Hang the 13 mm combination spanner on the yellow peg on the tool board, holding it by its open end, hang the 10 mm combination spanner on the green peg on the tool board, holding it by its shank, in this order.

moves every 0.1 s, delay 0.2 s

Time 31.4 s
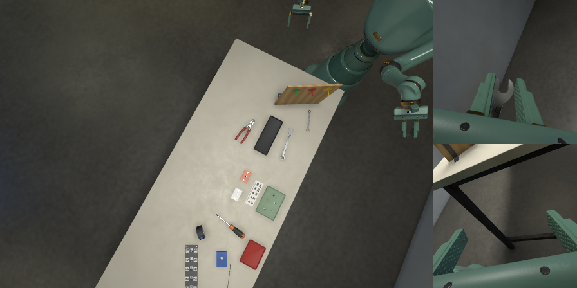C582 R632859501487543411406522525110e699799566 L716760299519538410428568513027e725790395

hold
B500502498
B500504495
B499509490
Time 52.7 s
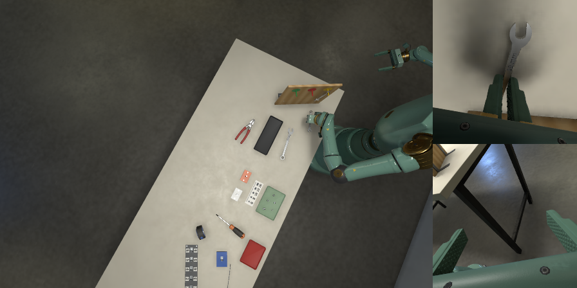C582 R758859441410543494504522597110e836799388 L644853342503597526401500511008e649789258

L500481492
L500487494
hold
hold
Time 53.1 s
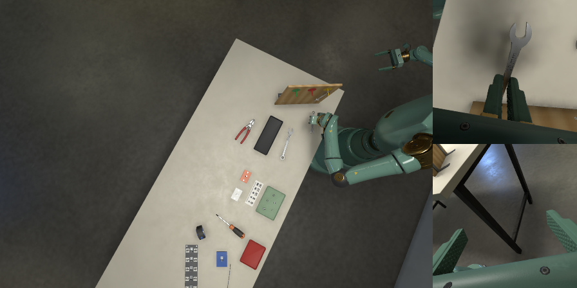C582 R758859441410543494504522597110e836799388 L644845339503597526401500511008e646784254

hold
Le497496501
Le490487502
L500499500e485480503
Le485477504
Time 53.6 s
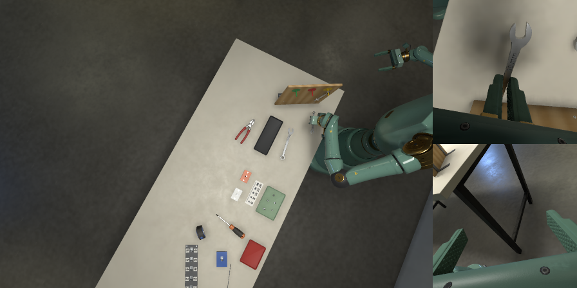C582 R758859441410543494504522597110e836799388 L644844339503597526401500512008e644781253

Le486478505
Le487479505
Le488480506
Le490481506
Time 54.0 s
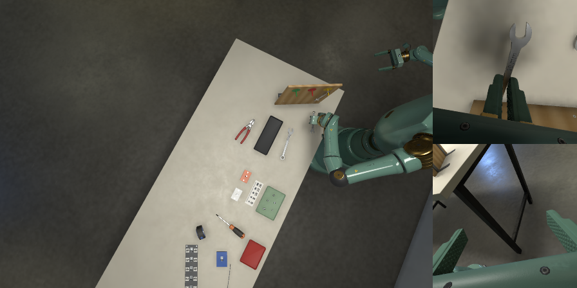C582 R758859441410543494504522597110e835799388 L644844339503597526401500511008e640774255

L498498499502500500500e492482503
L493494498506499500500
L488489496510499499500
L481484493513498499500
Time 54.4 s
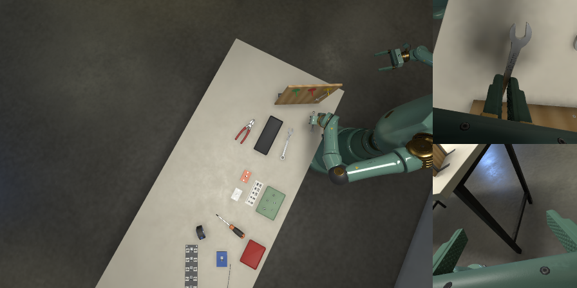C582 R758859441410543494504522597110e836799388 L643844338503596527401500511008e635765255

L478479492516498499500
L479474493518497500500
L483470495518497501500
L489467498518497501500
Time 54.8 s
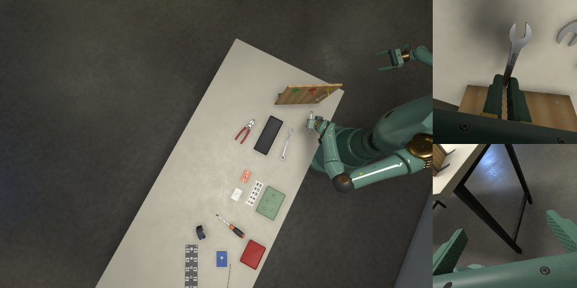C582 R758859441410543494504522597110e836799388 L635836336503589546400499508008e638757243

L494465501519497502500
L497464502519497502500
L498465502519497502500
L498468503519498501500
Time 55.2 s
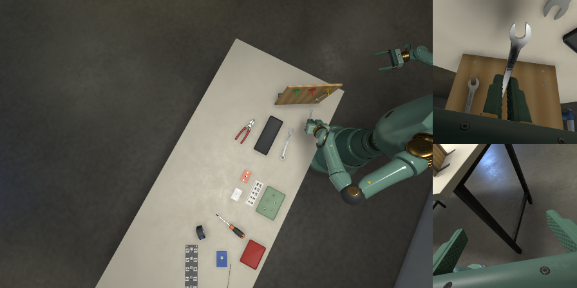C582 R758859441410543494504522597110e836799388 L631823335498574567400495502008e642749233

L496474504519498501500
L494481505518498501500
L493485504517499501500
L491489504517500500500
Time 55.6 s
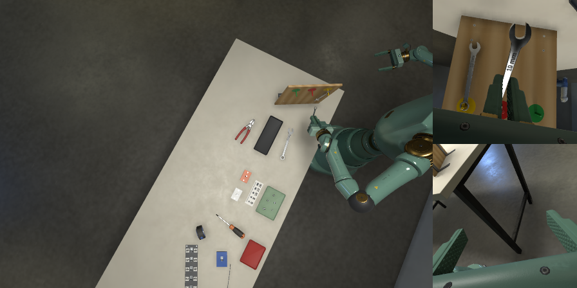C582 R758859441410543494504522597110e836799388 L629810337493553584400493497008e645745229

L488493505518501499500
L485497506519501499500e493512511
L482500505519500499500
L480502506519500499500
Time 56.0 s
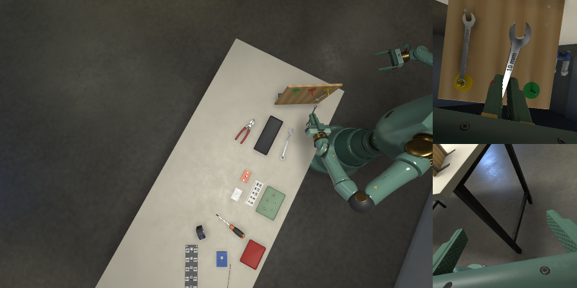C582 R758859441410543494504522597110e836799388 L626807338493534594400494495008e644746230

L480507505519501499500
L480507506519501499500
L480508508519501498500
L480507511518500498500
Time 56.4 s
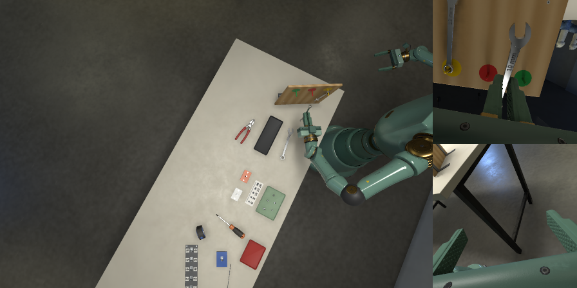C582 R758859441410543494504522597110e835799388 L618808341494508600400496495008e641755237

L481507513518500499500
L483505516517500499500
L486504520515500499500
L490502522512499499500
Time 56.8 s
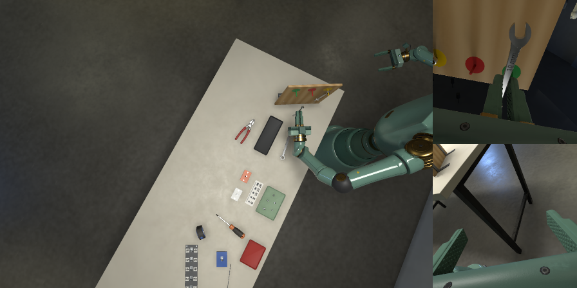C582 R758859441410543494504522597110e835799388 L609811345496481598400499496008e639769250

L494500521508499499500
L498499513504499499500
hold
L500499500
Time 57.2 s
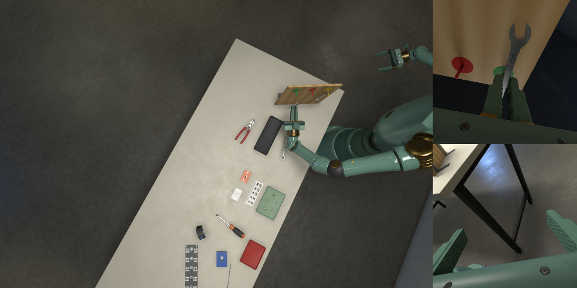C582 R758859441410543494504522597110e835799388 L605813353496464593400501496008e640780265

hold
hold
L499500504501500501500
L499500507
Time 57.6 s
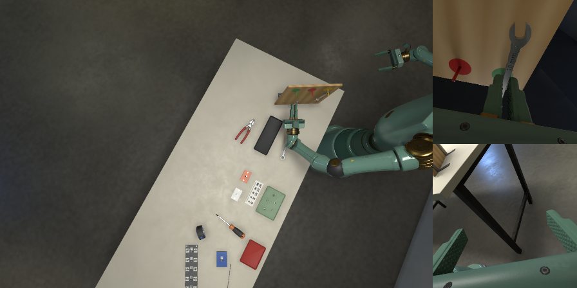C582 R758859441410543494504522597110e835799388 L605813354495463593400502495008e641781266

L499500510e498502512
L499500511
L500500510500500501500
L500500508
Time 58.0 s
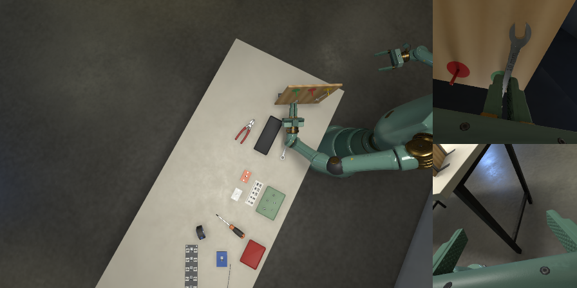C582 R758859441410543494504522597110e835799388 L604813357495462593400501495008e641782269

hold
hold
hold
L500499501
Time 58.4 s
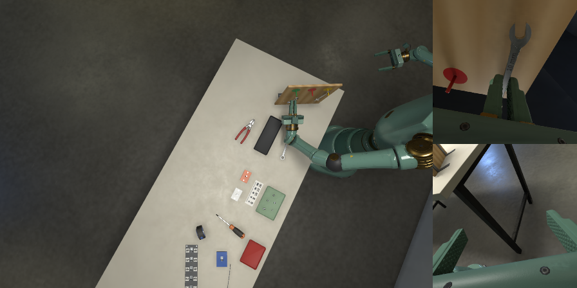C582 R758859441410543494504522597110e836799388 L604813360496462592400500495008e641782272

L500499502
L500499504
L500499505
L500499505
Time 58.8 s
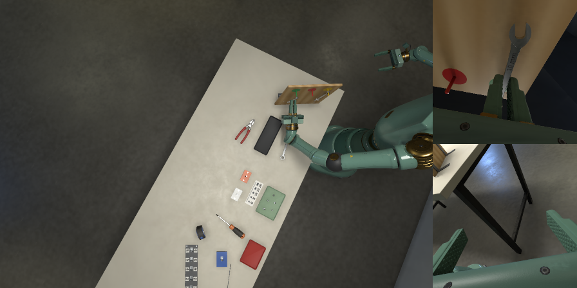C582 R758859441410543494504522597110e836799388 L604813360496462593400500495008e641782272

L500499505
L500500505499500499500
L500500505498500499500
L500500505496500500500
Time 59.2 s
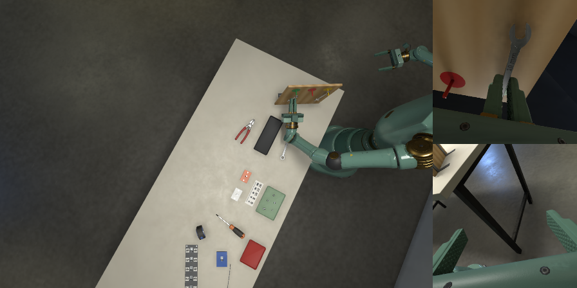C582 R758859441410543494504522597110e836799388 L604813363495463593400500495008e641782274

L500500504496500500500
L500500504496500500500
L500499504496500500500
L500499503
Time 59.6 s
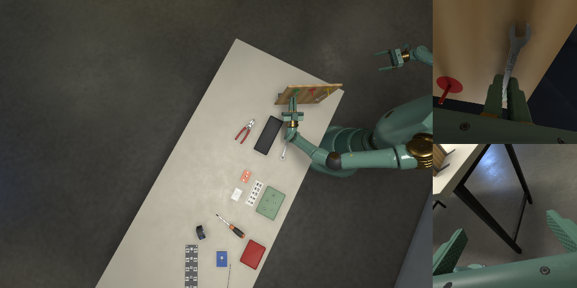C582 R758859441410543494504522597110e836799388 L604813365495468594400501495008e640781273

L500501501
hold
hold
hold
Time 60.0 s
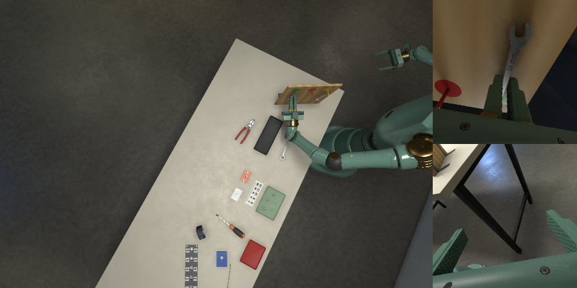C582 R758859441410543494504522597110e836799388 L603813366495470595400500495008e639780273

L501499500500500500540
L501500500500500500540
L500500500500500500540
L500500500500500500540
L500499500500500500540
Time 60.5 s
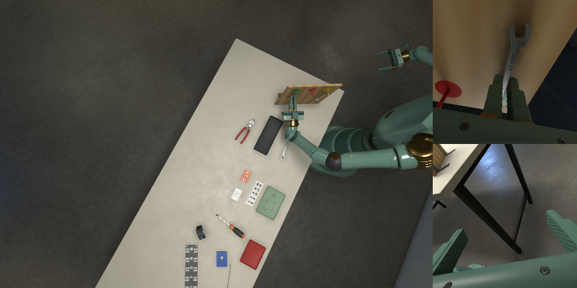C582 R758859441410543494504522597110e836799388 L604813366495470595400500495008e639780273

L500499500500500500534
hold
hold
hold
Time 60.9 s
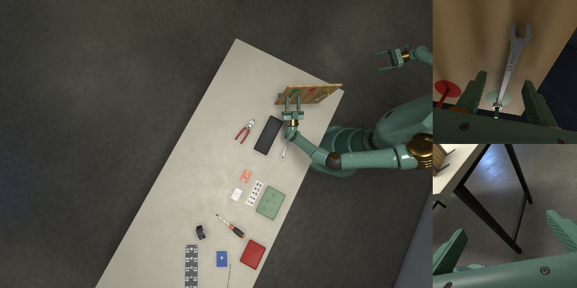C582 R758859441410543494504522597110e836799388 L603813366495470595400500495059e639780273

hold
L501499496
L501496490
L501493481
L501490473
L501488466
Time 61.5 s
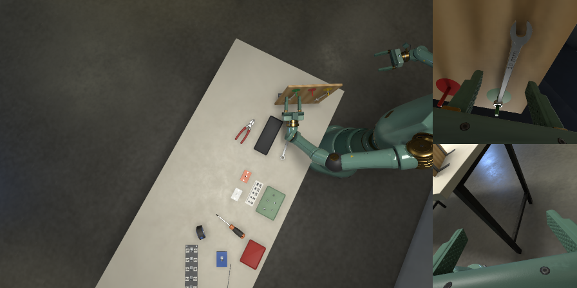C582 R758859441410543494504522597110e836799388 L604812363495470595400500495059e639778269

L501487462
L502486462
L502488467
L501491476
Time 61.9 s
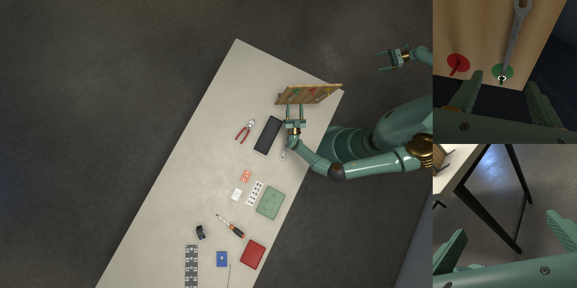C582 R758859441410543494504522597110e836799388 L604808351495470595400501495059e638774258

L500495488
hold
hold
hold
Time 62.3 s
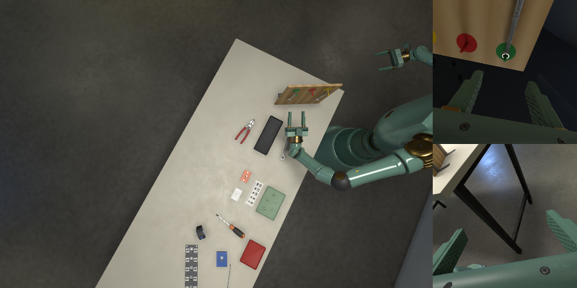C582 R758859441410543494504522597110e836799388 L605804341495470595400500495059e639769250

hold
hold
hold
hold
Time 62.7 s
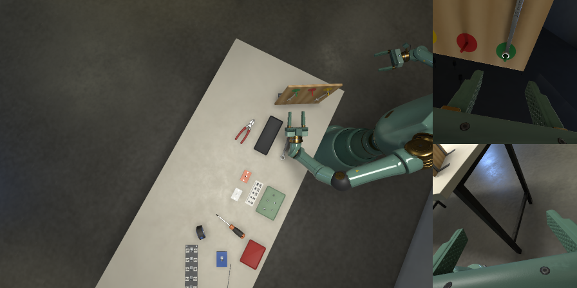C582 R758859441410543494504522597110e836799388 L605804341495470595400500495059e639769250

hold
hold
hold
hold
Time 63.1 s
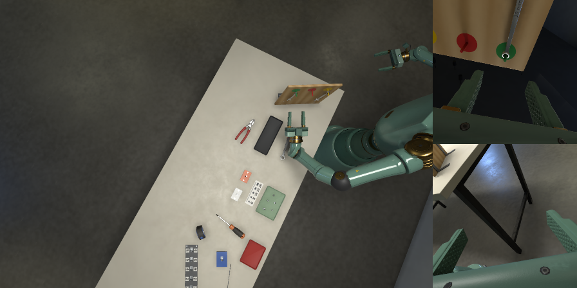C582 R758859441410543494504522597110e836799388 L605804341495470595400500495059e639769250

done
